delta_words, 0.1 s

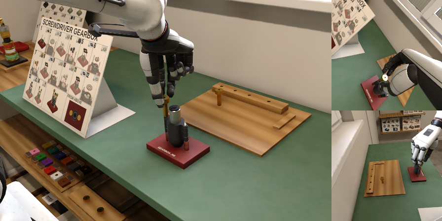R -42 407 817, 1 100 0, 26 0 97, 33, tips 21 39 177, 34 94 178, 9 94 178, -14 57 94, -30 55 85. Base. Camera 566, -4 49 87, 100 8 0

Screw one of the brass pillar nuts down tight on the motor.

R right 1 down 2 ccw 16 tipleft 1 open 1t500500500m500500500r500500500l500500500
